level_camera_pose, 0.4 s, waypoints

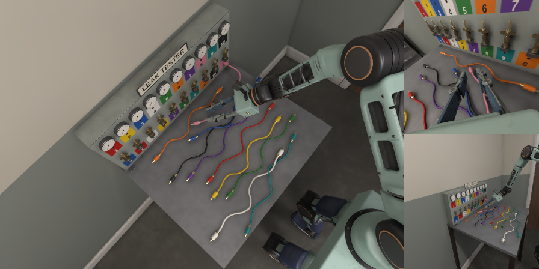R -46 870 421, -83 56 -4, -5 0 100, 29. Base. Camera 938, -9 93 36, 100 10 0
R488717355417556496495500600029 B500500500

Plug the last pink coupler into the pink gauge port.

R479722354419556483479500598029
